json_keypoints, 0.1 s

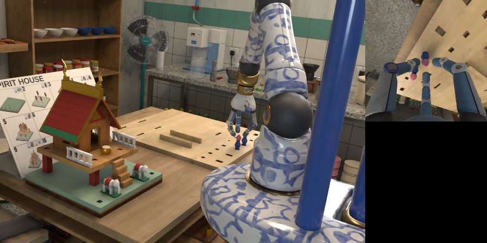R 347 -401 88, 4 -3 -100, 100 8 4, 30, tips 0 -23 147, 20 11 147, -20 12 147. Base. Camera -202 898 555, 50 -81 -30, -84 -54 8
{"arm": {"points": [341.8, -397.5, 207.9, 321.5, -403.5, 87.1, 371.7, -399.5, 89.0], "thumb": [0.0, -22.8, 146.6], "index": [20.4, 11.5, 146.9], "middle": [-20.3, 11.7, 146.9]}, "base": [0.0, 0.0, 0.000]}

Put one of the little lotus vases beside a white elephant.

{"arm": {"points": [342.1, -399.2, 201.6, 321.8, -405.9, 80.9, 372.1, -401.8, 82.8], "thumb": [0.0, -23.6, 146.8], "index": [20.3, 11.5, 146.9], "middle": [-20.3, 11.7, 147.0]}, "base": [0.0, -0.1, 0.000]}
